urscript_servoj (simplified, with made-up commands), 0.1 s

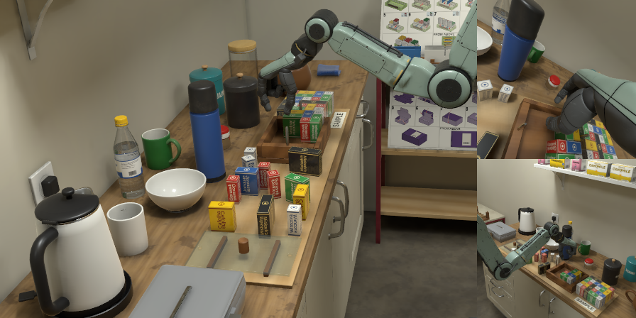R joints 19 15 104 -7 -81 9, 637 -200 149, 3 -2 -100, 87 -49 4, 23, tips 19 27 149, 20 85 150, 8 53 89, -14 49 80. Torso joints 786. Camera 599 1454 776, 9 -90 -42, -99 -5 -9
servoj([0.3373, 0.2656, 1.8219, -0.1142, -1.4128, 0.1585])
rq_move(204)
set_thumb([0.019, 0.027, 0.149])
set_index([0.020, 0.085, 0.150])
set_middle([0.008, 0.053, 0.089])
set_ring([-0.014, 0.049, 0.080])
set_torso([0.786])

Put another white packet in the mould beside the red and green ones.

servoj([0.1855, 0.2995, 1.7703, -0.2982, -1.4497, 0.4213])
rq_move(218)
set_thumb([0.020, 0.030, 0.148])
set_index([0.020, 0.081, 0.150])
set_middle([0.008, 0.053, 0.088])
set_ring([-0.014, 0.049, 0.078])
